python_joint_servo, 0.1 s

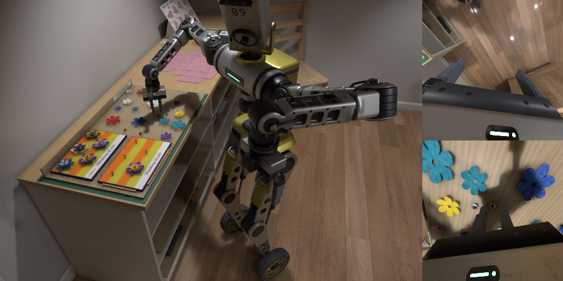R joints 79 102 -108 115 -101 63 -57, 261 -466 54, 1 0 -100, 95 -30 1, 26. L joints 12 115 1 107 118 -95 16, 323 429 349, 0 0 -100, 0 100 0, 110. Torso joints 461. Base. Camera 690 855 949, -37 -68 -63, -86 51 -4
right.servo_j([1.387, 1.772, -1.893, 2.008, -1.761, 1.093, -0.987])
right.gripper.move(0.026)
left.servo_j([0.210, 2.013, 0.013, 1.876, 2.056, -1.654, 0.283])
left.gripper.move(0.110)
torso.move(0.461)
base.move(0.000, 0.000, 0.000)

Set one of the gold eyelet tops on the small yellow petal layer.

right.servo_j([1.369, 1.765, -1.913, 1.987, -1.768, 1.055, -0.996])
left.servo_j([0.210, 2.014, 0.014, 1.875, 2.057, -1.655, 0.283])
